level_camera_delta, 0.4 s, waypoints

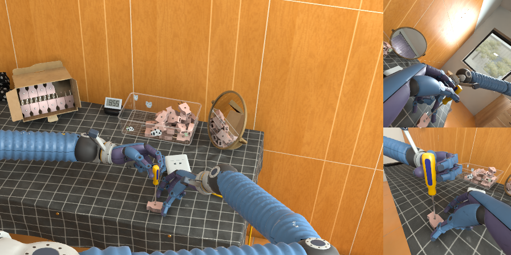R -45 1309 1239, -62 77 -17, -26 1 96, 37, tips 15 4 144, 15 78 142, 6 35 80, -9 31 70. L -68 1185 1239, 60 1 -80, -80 3 -60, 13, tips 17 -27 145, 24 -55 142, 7 -54 142, -9 -29 61. Camera 1936, 2 64 77, 100 -3 0

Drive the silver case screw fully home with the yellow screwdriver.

R500500499500500500499t500500500i500500500m500500501r500500500 L497502496501449500487t501470497i498515494m498513493r500500500
